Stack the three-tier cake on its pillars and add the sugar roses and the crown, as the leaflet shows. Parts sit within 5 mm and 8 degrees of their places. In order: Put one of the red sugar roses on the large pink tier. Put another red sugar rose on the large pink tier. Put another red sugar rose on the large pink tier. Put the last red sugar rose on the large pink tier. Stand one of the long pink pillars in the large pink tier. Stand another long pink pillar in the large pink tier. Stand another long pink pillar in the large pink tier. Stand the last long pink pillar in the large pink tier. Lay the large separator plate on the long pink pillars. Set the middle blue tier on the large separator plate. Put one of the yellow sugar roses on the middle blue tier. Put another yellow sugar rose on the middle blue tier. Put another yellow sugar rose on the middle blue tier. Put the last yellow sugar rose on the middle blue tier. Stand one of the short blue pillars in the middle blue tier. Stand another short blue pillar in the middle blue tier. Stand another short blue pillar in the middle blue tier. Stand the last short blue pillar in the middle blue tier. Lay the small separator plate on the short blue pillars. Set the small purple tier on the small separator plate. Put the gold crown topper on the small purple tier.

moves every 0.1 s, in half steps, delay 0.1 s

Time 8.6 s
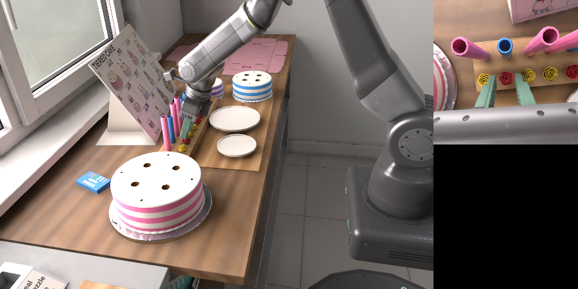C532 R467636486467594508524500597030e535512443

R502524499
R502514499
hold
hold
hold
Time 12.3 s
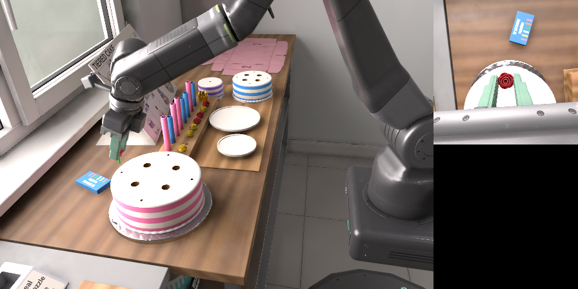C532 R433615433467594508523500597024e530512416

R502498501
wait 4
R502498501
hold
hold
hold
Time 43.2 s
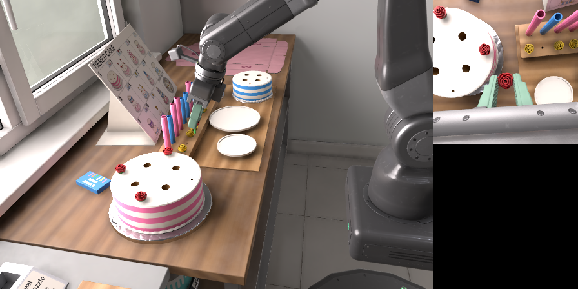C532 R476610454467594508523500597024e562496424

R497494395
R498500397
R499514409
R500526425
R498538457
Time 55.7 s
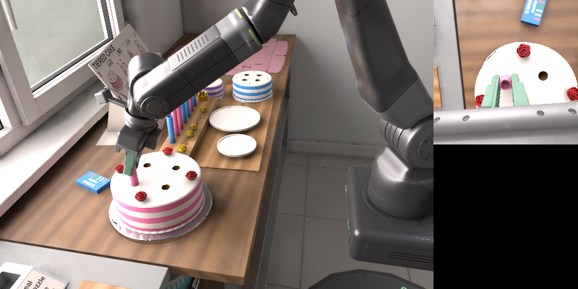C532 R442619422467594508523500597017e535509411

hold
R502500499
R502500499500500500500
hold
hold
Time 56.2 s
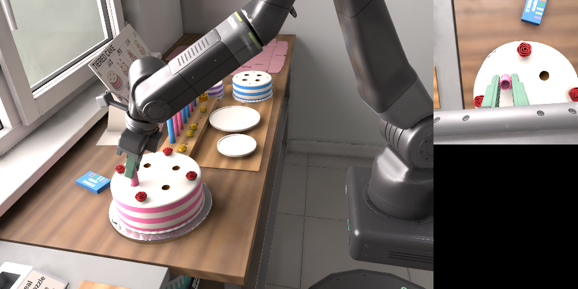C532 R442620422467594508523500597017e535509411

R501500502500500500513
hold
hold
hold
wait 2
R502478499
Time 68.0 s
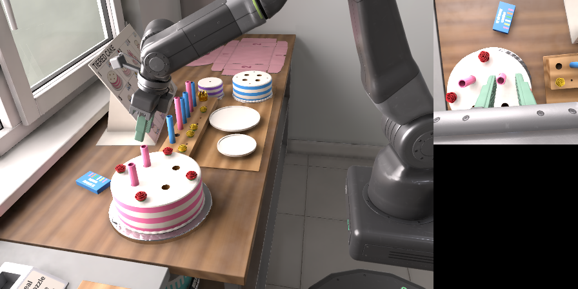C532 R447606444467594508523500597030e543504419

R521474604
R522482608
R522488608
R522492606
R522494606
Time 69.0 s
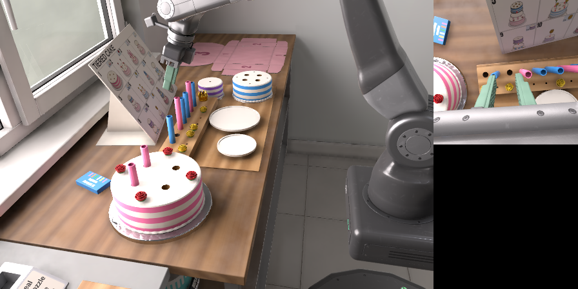C532 R458602501467594508523500597030e544506443

R512542549
R505542519
R502526501
hold
hold
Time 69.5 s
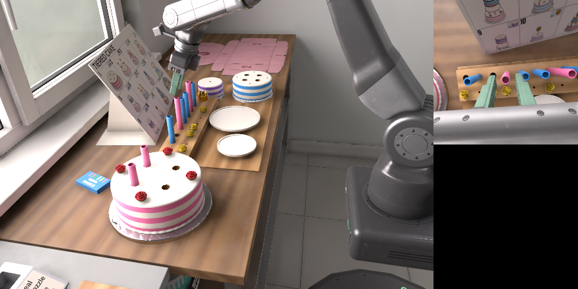C532 R460611510467594508523500597030e540511450

R501498498
hold
hold
R501498496
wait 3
R499514498
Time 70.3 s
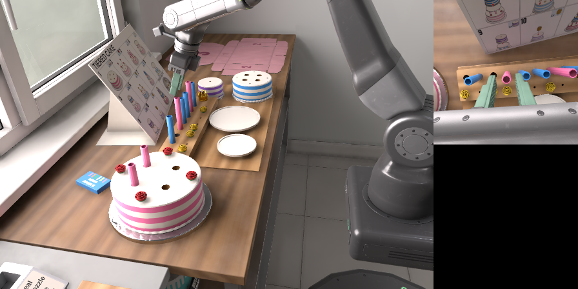C532 R460611509467594508523500597030e540511450

R499532498
R499544498
R502542499
R502532499
R502518499
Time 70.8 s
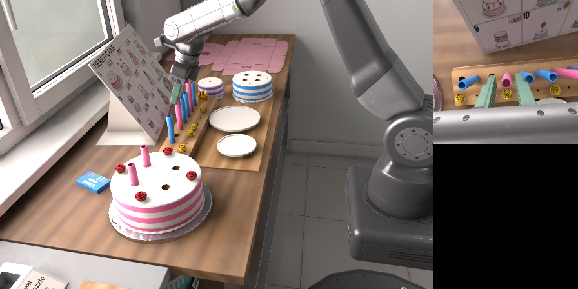C532 R459620510467594508523500597030e536514452

R501506498
hold
hold
hold
R502498499498500501483
hold
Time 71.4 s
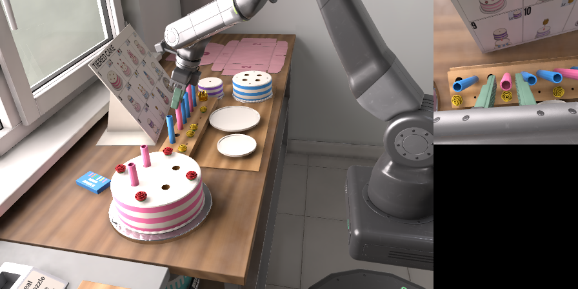C532 R459622509467594508523500597030e536515453

hold
R501498498
hold
hold
hold
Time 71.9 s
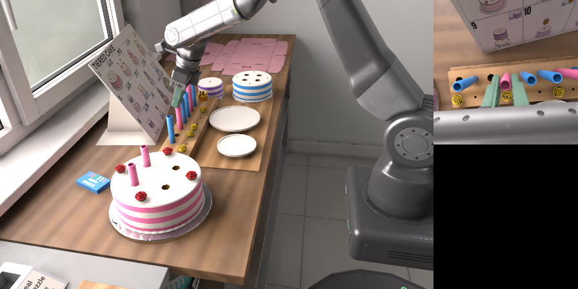C532 R459622510467594507523501597017e536515453

R501498498502500501494
hold
R501498498500500500500
hold
hold
R502478499
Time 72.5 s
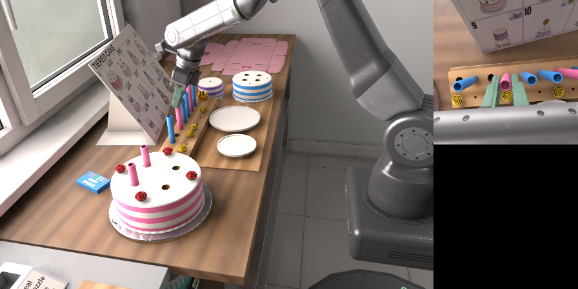C532 R459622509467594508523500597017e536515453

R502454499
R506432492
R511424480
R517428449
R519440420
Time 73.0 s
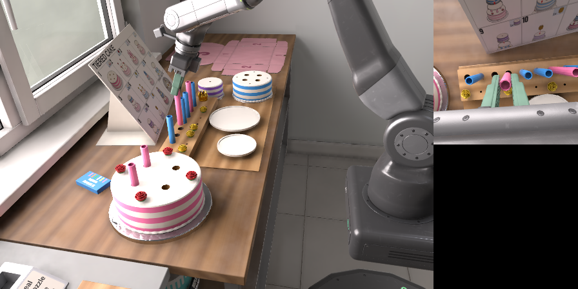C532 R461607507466594508523500597017e544508446

R515452400
R511460393
R507466392
R504470391
R502472389
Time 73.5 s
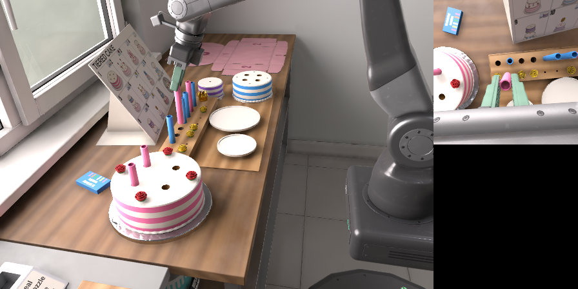C532 R464596480466594508523500597017e555499431

R500472390
R498474390
R495476389
R495478389
R494480390
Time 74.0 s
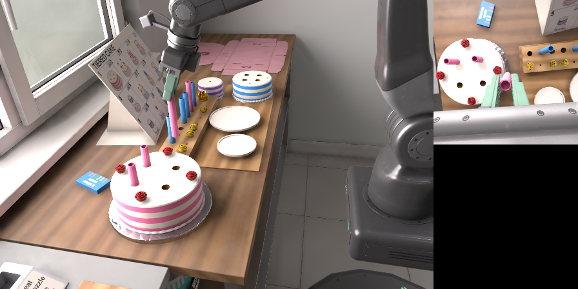C532 R463590453466594508523500597017e562496422

R494482390
R492488392
R492504405
R492520421
R496536451
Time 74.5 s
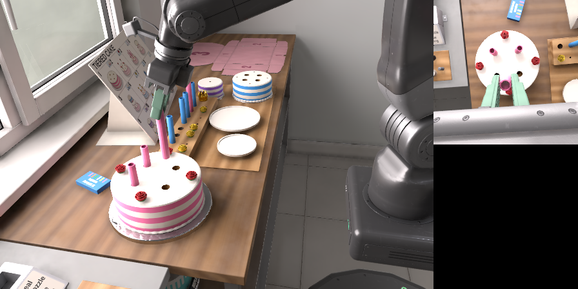C532 R460588422467594508523500597017e564495413

R501542481
R501528498
hold
hold
hold
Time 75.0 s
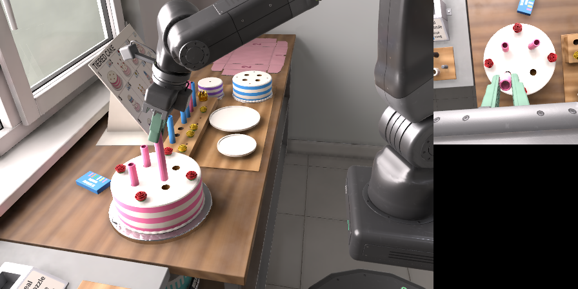C532 R460595417467594508523500597017e561496412

hold
hold
R501498504
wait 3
R502514501
R504526501
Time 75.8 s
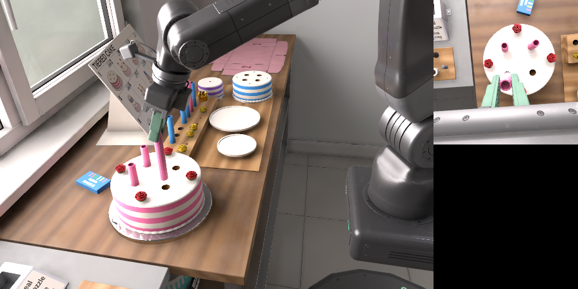C532 R460596418467594508523500597017e560496412

R502530499
R502526499
R502530501
R502538501
R502550501
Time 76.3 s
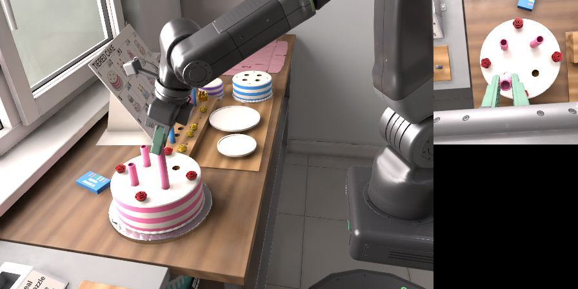C532 R460605418467594507523500597017e556498411

R502558499
R502558499
R502550499
R502534501
R502518501
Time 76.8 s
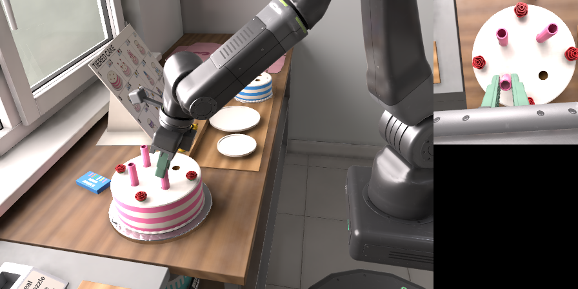C532 R460619418467594508523500597017e548502410

R502506501
hold
hold
hold
R502500499500500500513
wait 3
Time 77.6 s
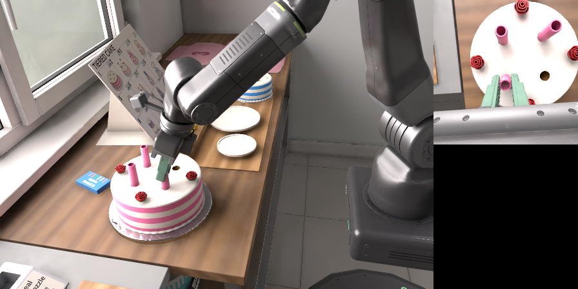C532 R460619418466594508523500597017e547502410

hold
hold
hold
hold
hold
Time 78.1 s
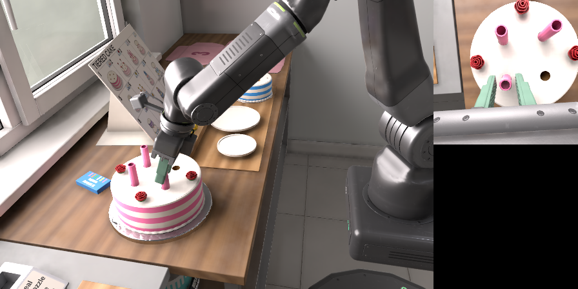C532 R460620418467594508523500597030e547502410

R502494501
R502476501
R501456504
R501432512
R504420528
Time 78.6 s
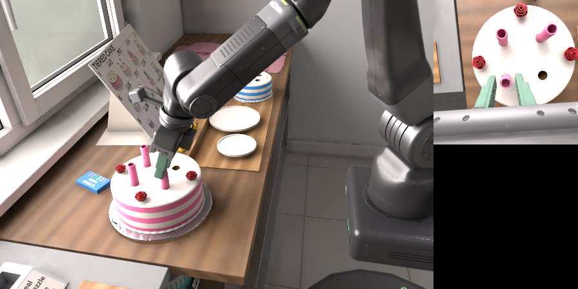C532 R460615418466594508523500597030e550501410

R506428559
R506448588
R505466605
R506480610
R506486610
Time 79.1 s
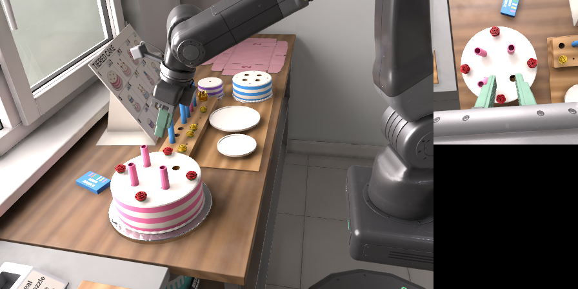C532 R461599438466594507523501597030e559497419

R509490612
R507494612
R507498612
R508498610
R508498610
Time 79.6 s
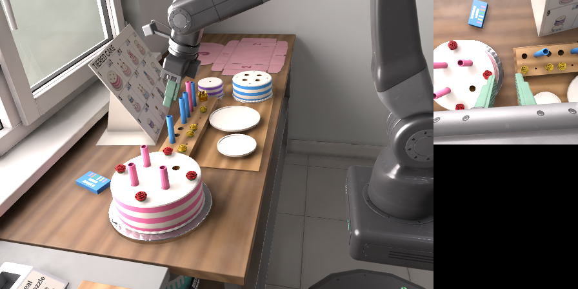C532 R463597469466594507523501597030e555499429

R508500610
R506502610
R506504610
R506506610
R508506610
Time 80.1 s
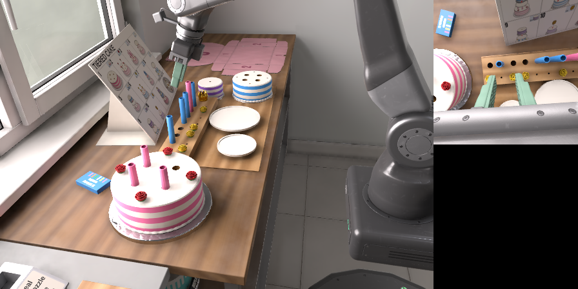C532 R464598496466594507523501597030e550503440

R508508610
R508510608
R507516606
R508526600
R506534588
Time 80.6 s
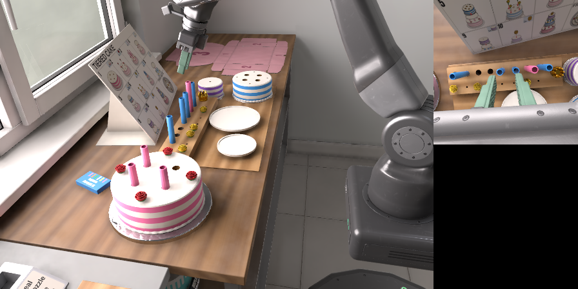C532 R466602529467594507523501597030e542514461

R503542555
R503542524
R501526504
hold
hold
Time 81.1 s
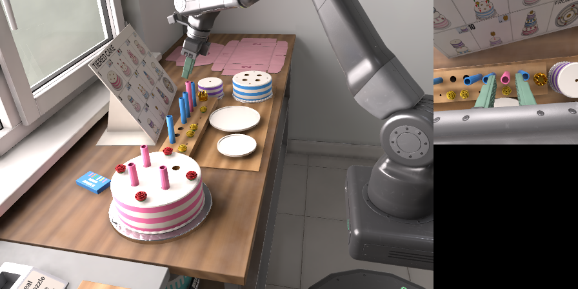C532 R466611539467594507523501597030e539520467

hold
hold
hold
R500498494
hold
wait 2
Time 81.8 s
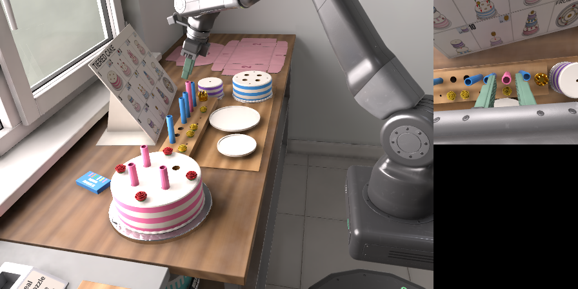C532 R466611539467594508523500597030e539520467

R501514498
R501530498
R501542498
R501540498
R501530498
R501518498
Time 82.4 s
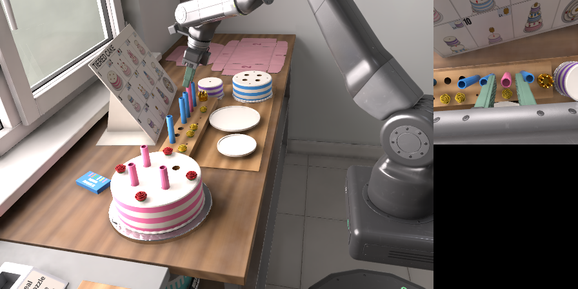C532 R466620539467594507523500597030e536523469

R501508498
hold
hold
hold
R502498499502500499483
hold
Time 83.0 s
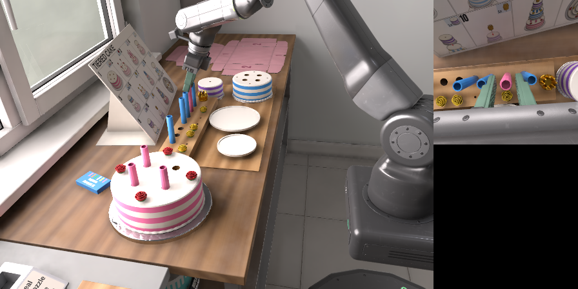C532 R466622539467594508523500597030e536523469

hold
hold
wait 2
R501496498500500500494
hold
hold
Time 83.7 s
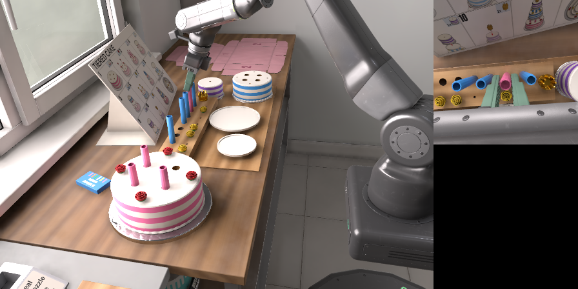C532 R466622539467594508523500597017e536523469

hold
R501480498
R501458498
R503436497
R505424495
R513408488
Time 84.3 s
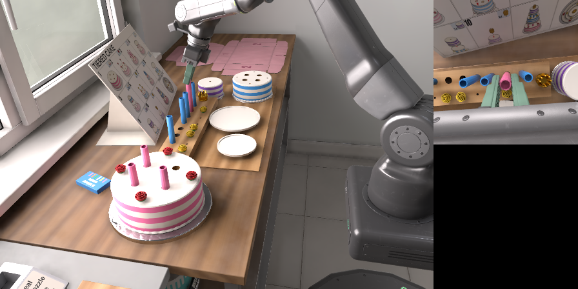C532 R466614539467594508523500597017e538521467

R522404475
R530408458
R534418443
R531430427
R528444415
